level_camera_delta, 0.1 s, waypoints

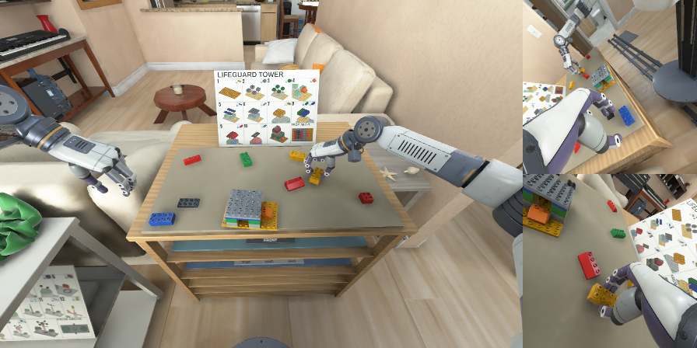R 192 474 482, 0 100 0, -88 0 48, 28, tips 15 24 124, 24 67 126, 7 67 126, -10 41 59, -21 40 53. L -352 357 307, 0 100 0, -100 0 0, 43, tips 15 -18 124, 24 -76 126, 7 -76 125, -10 -40 66, -21 -40 59. Base. Head 0 45. Camera 521, 0 71 71, 100 0 0

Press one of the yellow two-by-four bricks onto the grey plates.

R450460480500524500486t500508499i499496499m500497499r499501499l500500500 L500499500500501500501t500501500i501500500m500500500r500500499l499500499 B500500499 E497500
